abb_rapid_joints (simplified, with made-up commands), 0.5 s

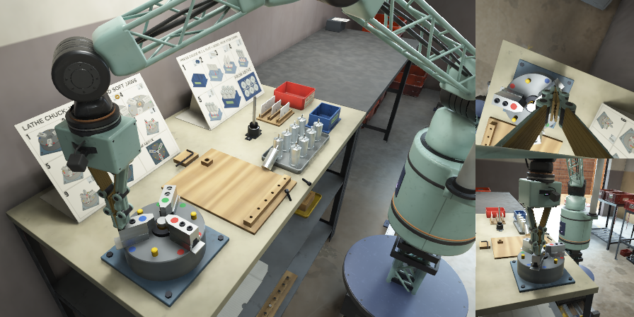R joints -55 55 57 0 68 -49, 605 832 157, 1 0 -100, 97 24 1, 0. Torso joints 77. Base. Camera 94 1133 701, 45 -67 -58, -83 -56 1
MoveAbsJ [-55.5,54.7,56.8,-0.3,68.2,-48.5], v10, fine, tool0;
g_MoveTo 0.0;
Set_torso [76.9];
Set_base [0.0,0.0,0.0];

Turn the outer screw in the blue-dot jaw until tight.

MoveAbsJ [-55.7,55.3,54.6,-0.2,70.1,-46.6], v20, fine, tool0;
g_MoveTo 18.0;
Set_base [0.0,-0.1,0.0];
